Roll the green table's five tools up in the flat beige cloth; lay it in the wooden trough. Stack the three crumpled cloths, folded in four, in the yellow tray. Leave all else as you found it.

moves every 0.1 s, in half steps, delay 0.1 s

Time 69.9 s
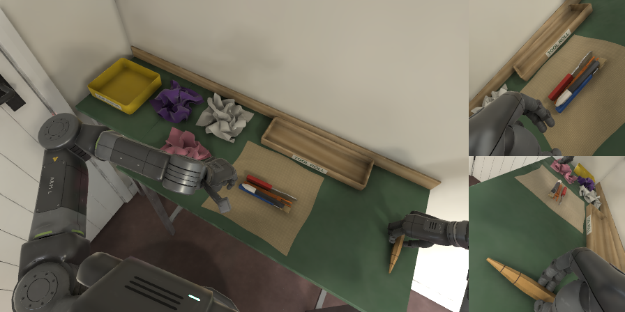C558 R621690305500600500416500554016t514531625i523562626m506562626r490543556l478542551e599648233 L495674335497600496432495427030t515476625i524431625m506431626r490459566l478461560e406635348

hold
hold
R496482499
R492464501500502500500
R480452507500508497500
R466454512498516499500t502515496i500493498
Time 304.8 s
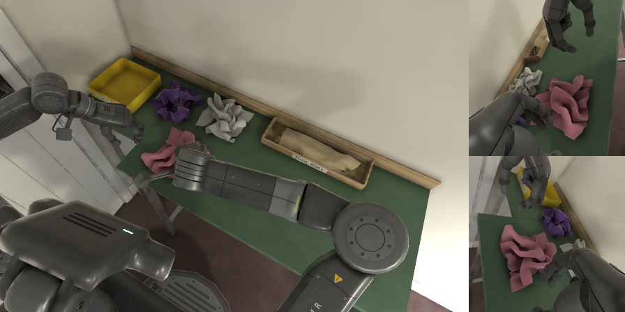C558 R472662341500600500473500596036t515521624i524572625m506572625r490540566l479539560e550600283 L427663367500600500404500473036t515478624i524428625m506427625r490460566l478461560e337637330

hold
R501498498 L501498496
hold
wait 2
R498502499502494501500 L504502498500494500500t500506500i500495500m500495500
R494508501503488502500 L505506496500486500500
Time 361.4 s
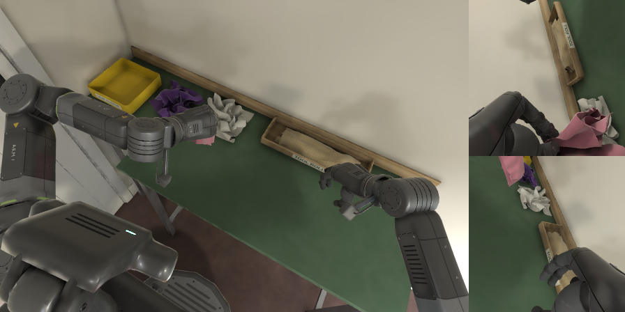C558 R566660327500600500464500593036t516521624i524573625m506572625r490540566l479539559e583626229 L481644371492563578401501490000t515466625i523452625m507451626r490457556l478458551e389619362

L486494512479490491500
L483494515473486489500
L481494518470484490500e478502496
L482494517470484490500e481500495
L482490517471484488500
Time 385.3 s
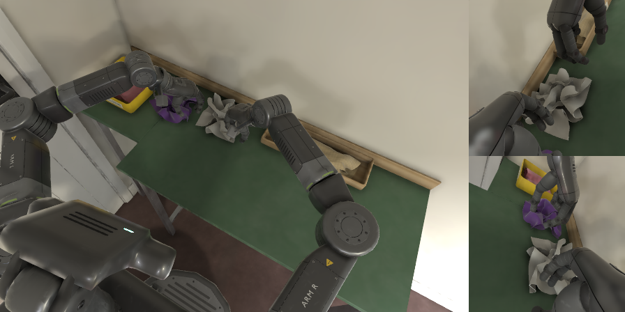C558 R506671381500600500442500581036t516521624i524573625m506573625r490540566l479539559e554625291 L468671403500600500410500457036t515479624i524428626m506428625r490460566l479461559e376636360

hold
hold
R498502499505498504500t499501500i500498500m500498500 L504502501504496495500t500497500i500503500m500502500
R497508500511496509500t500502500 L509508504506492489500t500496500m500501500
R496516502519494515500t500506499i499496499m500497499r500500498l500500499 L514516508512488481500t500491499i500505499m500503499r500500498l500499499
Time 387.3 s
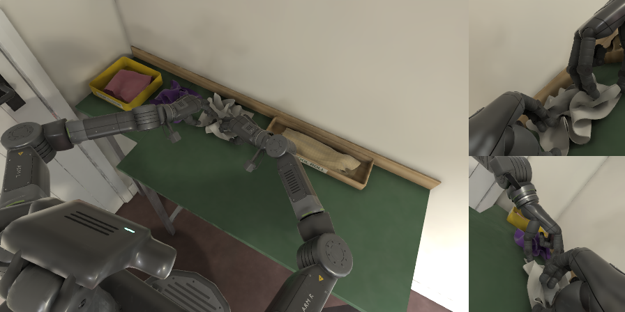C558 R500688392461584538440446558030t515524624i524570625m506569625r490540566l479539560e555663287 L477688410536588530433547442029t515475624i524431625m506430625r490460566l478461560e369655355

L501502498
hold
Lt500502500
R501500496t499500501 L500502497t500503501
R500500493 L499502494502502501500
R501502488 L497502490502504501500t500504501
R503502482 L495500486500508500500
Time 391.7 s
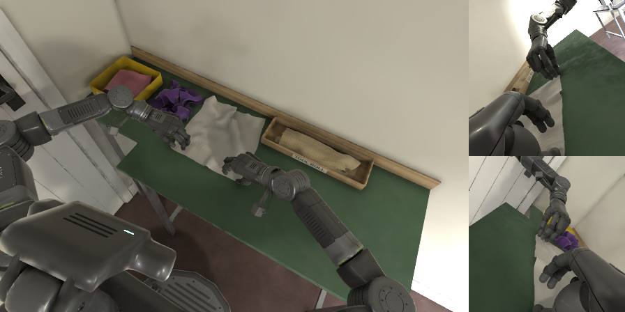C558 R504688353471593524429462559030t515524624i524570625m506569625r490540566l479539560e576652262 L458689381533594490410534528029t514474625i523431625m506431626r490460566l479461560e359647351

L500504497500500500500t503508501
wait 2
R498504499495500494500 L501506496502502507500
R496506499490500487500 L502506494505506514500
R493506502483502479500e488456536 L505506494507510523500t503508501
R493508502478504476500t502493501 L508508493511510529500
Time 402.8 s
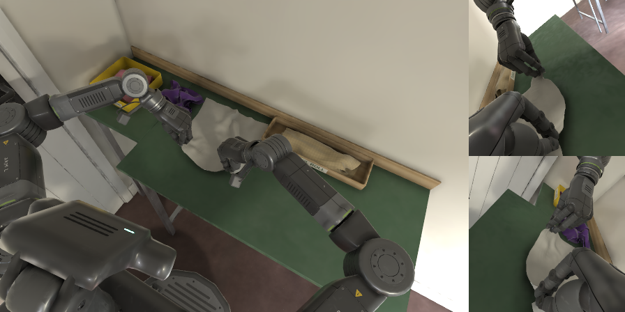C558 R500677356494600505426492567000t515538625i523545624m507548626r490543556l478542551e569632275 L463678378508600497407508536000t516461625i523453624m509448627r490457556l478458551e368638357

R497442470508504509500 L484440478496494489500
R499432469508504509500 L484432475495494486500
R499432469510504510500 L484432475495492486500
R496432469510504510500 L487432475495492486500
R497434468510506510500 L486434472495492486500
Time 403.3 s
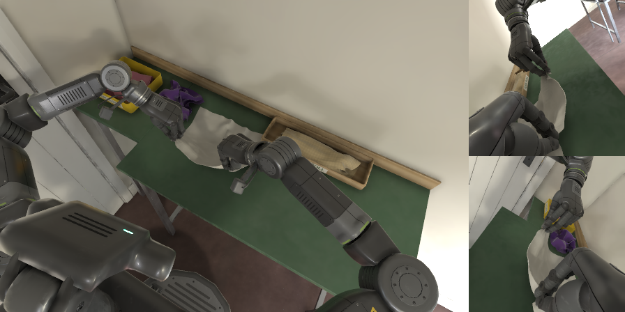C558 R499662349487598513430482569000t515538625i523545624m507548626r490543556l478542551e574627267 L459663372518598495407519530000t516461625i523453624m509448627r490457556l478458551e360636352

R496434466510506510500e515474461 L487434470497492488500
R497434465510506510500e512478464 L487432470497492488500
R494434465510508510500e512480464 L489432469495490486500e475486481
R497436465510508510500e511482463 L489434469495490486500e473488479
R497434465513508510500 L490434470497490485500e477488480
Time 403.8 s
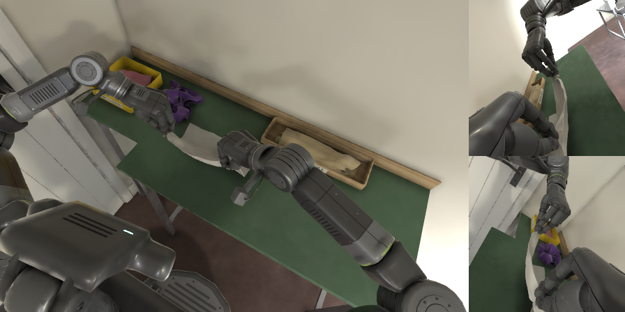C558 R497646341480595523436470571000t515538625i523545624m507548626r490543556l478542551e577621257 L456646365530595493407531522000t516461625i523453624m509448627r490457556l478458551e353633347

R497434465513510510500 L491434468497490485500
R498436463510510510500 L494438465497490488500
R504438462508510509500 L497436465497488488500
R504440462510508507500 L502440464497488488500
R507448465508508506500 L504446465499490489500
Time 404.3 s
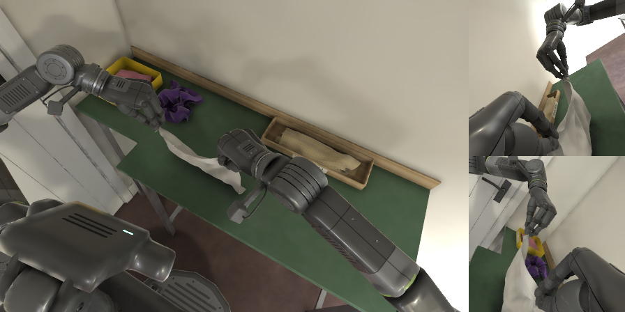C558 R497629333475591534445458572000t515538625i523544624m507548626r490543556l478542551e579617247 L455630358542591494410542512000t516461625i523453624m509448627r490457556l478458551e349631343

R505458471506508505500 L503458472499492492500
R503472480505506504500 L502470481499494494500
R501484488 L500484490500496497500
hold
hold
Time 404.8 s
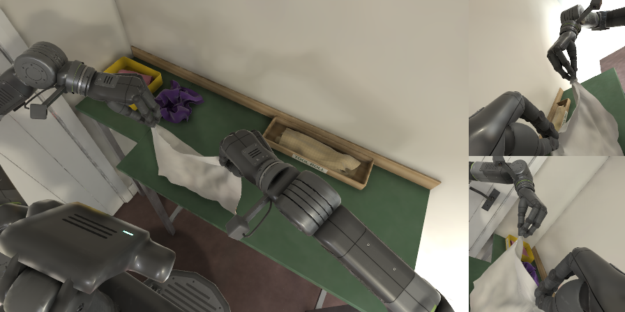C558 R498622328474588539450453573000t515538625i523545624m507548626r490543556l478542551e579615243 L456622353547588496412547507000t516461625i523453624m509448627r490457556l478458551e348630342

L501498498
hold
hold
hold
hold
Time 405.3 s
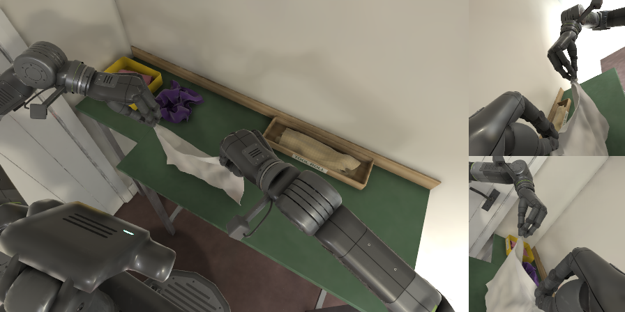C558 R498622328474588539450453573000t515538625i523545624m507548626r490543556l478542551e579615243 L456622353547588496412547507000t516461625i523453624m509448627r490457556l478458551e348630342

hold
hold
hold
R504506501 L500506500
R509516504 L502516507502500501500
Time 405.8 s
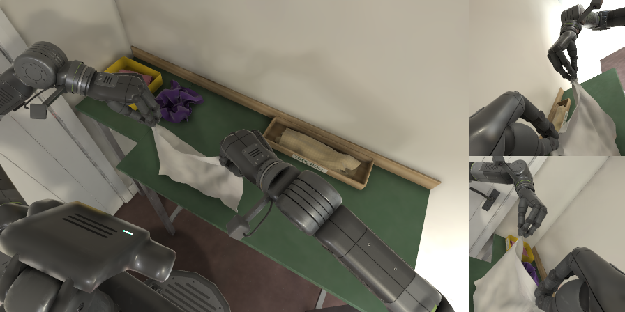C558 R498622328474588539450453573000t515538625i523545624m507548626r490543556l478542551e579615243 L456622353547588496412547507000t516461625i523453624m509448627r490457556l478458551e348630342

R514530511498500499500 L503530515500502503500
R516538515495498496500e503512502 L509538522501502506500
R519540522495498496500 L513540525501502506500
R518538526495498496500 L515538527501502506500
R518538529495498496500 L518536529501502506500e515498514
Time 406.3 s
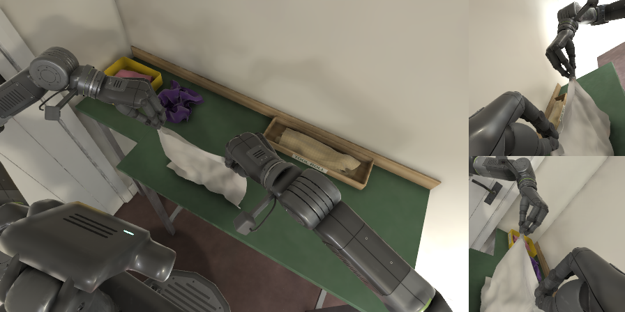C558 R502630333475590536448456573000t515538625i523545624m507548626r490543556l478542551e580619245 L458631358544590496411544508000t516461625i523453624m509448627r490457556l478458551e350632344

R520534530495498496500 L520534530502502507500
R519532532497498498500 L521532531
R520530533497500498500 L520532533501502506500
R522530534497500498500 L520532536501502506500
R522530534495500496500 L522530534501502506500
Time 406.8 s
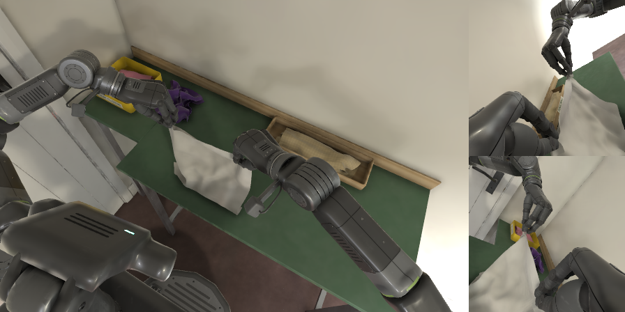C558 R507640341477592532446461574000t515538625i523545624m507548626r490543556l478542551e580624250 L462640367539592495409539510000t516461625i523453624m509448627r490457556l478458551e355633349

R520530536495498496500 L522530534501500506500
R519530535e493510525 L522528534502500504500
R520530536498500496500e494506521 L522530534502502504500
R522528534496500495500 L522530534502502504500
R522528534495498496500 L522528534502502507500
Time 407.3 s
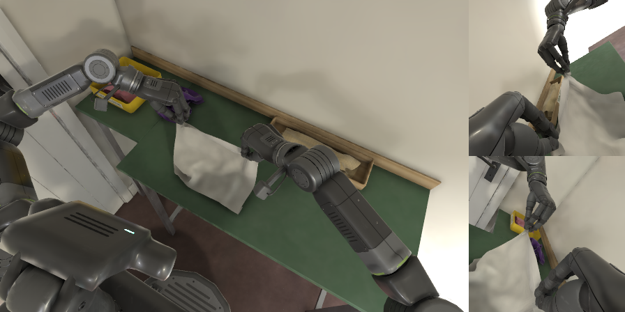C558 R512648351479594528444465575000t515538625i523545624m507548626r490543556l478542551e578626256 L468648376535593495407535512000t516461625i523453624m509448627r490457556l478458551e362634354

R522528537497498498500 L523528535502502507500
R522528537497498498500 L525526537502502507500
R522526537495498496500 L523526535501502506500
R522526537495498496500 L523526535501502506500
R522526537496498495500 L522526537501502506500
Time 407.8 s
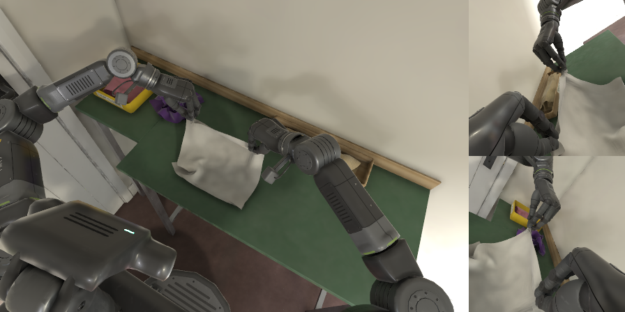C558 R517655361481595524442470576000t515538625i523545624m507548626r490543556l478542551e576631264 L473656386530595495406530514000t516461625i523453624m509448627r490457556l478458551e372636359

R520524533498498496500 L522526534502502504500e541500516
R519522532498498496500 L520524530502502504500
R515516524497500498500 L516516522502500504500
R509510514 L509510514502500504500
R504504505 L504502505
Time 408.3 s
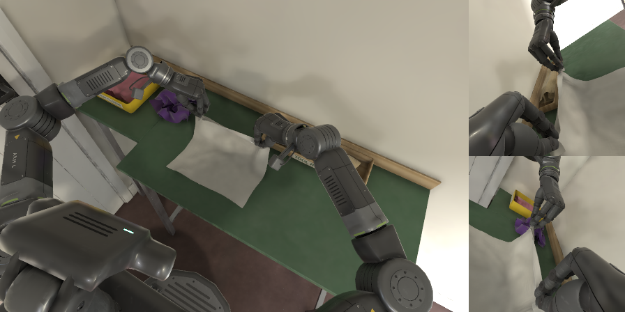C558 R522662369484597521440474576000t515538625i523545624m507548626r490543556l478542551e573633270 L478662394526596495405526515000t516461625i523453624m509448627r490457556l478458551e380636361

R503500500
hold
L501498498
R500498497
hold
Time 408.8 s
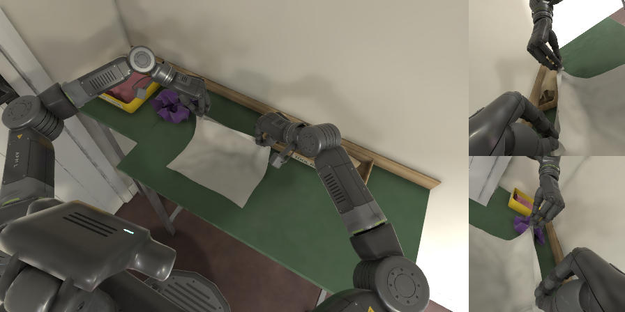C558 R522662369484596521440474576000t515538625i523545624m507548626r490543556l478542551e572634270 L478663395525597496405526516000t516461625i523453624m509448627r490457556l478458551e380636362

R500498497500498500500
R499500494498498499500 L496498495
R494506488 L496504489500502503500
R490512480497498498500 L492512481500504503500
R486520472495496496500e506498492 L489520471501506506500
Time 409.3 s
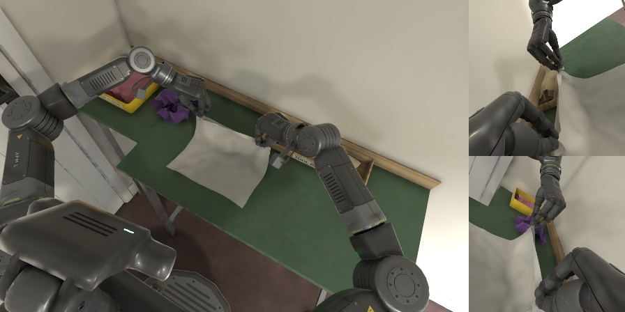C558 R522663368484597520439475575000t515538625i523545624m507548626r490543556l478542551e573634269 L478664394524597496405525516000t516461625i523453624m509448627r490457556l478458551e379637361

R483526467494494495500e507498488 L484524468502506507500
R482526464494494495500 L486526466501506508500
R482524464496494495500 L484524465502506507500
R482524464496494495500 L484526462502506507500
R481524463495494496500 L482522464501506506500
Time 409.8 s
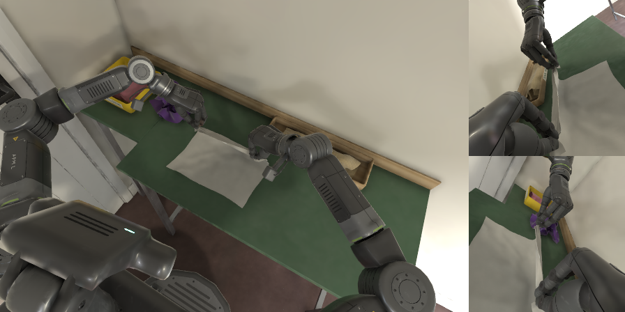C558 R518669361487598515435480574000t515538625i523545624m507548626r490543556l478542551e574634267 L474670387519598496404520521000t517461625i523453624m509448627r490457556l478458551e375638360

R481522463494496495500 L482520464500508507500e485498493
R479522461494496495500 L481520463501508506500
R479520461495494496500 L482520461502508507500
R480522460495494496500 L482522461502506507500
R481522463495496496500e504496491 L482520464502508507500
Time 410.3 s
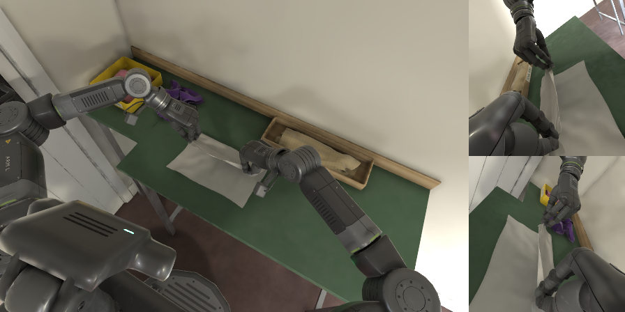C558 R513676351491599510431486571000t515538625i523545624m507548626r490543556l478542551e576635263 L469677377513599497405514528000t517461625i523453624m509448627r490457556l478458551e370639358

R481522463495496496500 L482520461502508507500
R479520461495494494500 L481522463502510507500
R479520461495492494500 L482520464502510507500
R481520465495492494500 L484520465501510508500
R485518471494494495500 L486516469501510508500
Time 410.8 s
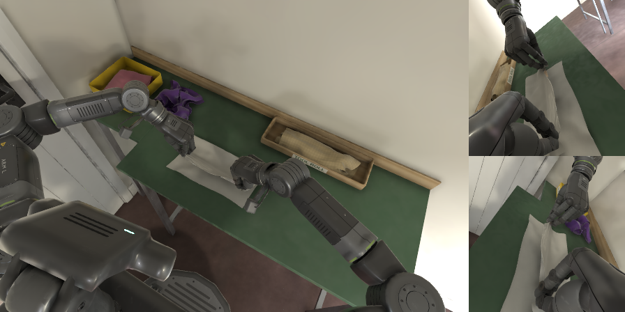C558 R508682341495600505427493568000t515538625i523545624m507548626r490543556l478542551e577634262 L464682368507600498407508535000t517461625i523453624m509448627r490457556l478458551e366640356

R489512479495496496500 L489512479502508507500
R493506487497498498500 L493506487
R496502492
hold
L500498497
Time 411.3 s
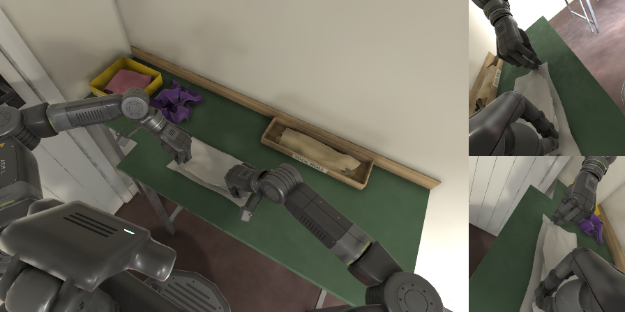C558 R505685337497600502425497566000t515538625i523545624m507549626r490543556l478542551e577634262 L462685364503600498408504540000t517461625i523453624m509448627r490457556l478458551e366640356

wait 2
R500500497 L501500496502502501500
R497502498500498497500 L501502496
R495506496498498496500 L502506491502502504500
R492508497496498495500 L502508491504502505500e509492504
R492510497 L504508491504502505500
